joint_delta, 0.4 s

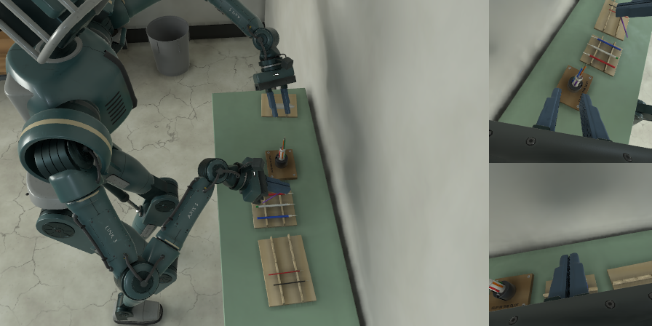R joints 22 35 -42 120 -3 -69 -128, 527 -164 138, 87 4 -50, 5 -100 1, 2. L joints 96 39 -114 87 -51 37 -49, 548 89 162, 17 -64 -75, -97 -26 0, 28. Torso joints 372. Base. Camera 374 -865 1154, 4 61 -79, 100 -8 0

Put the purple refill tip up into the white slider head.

R453406431488202555596498 B500500500
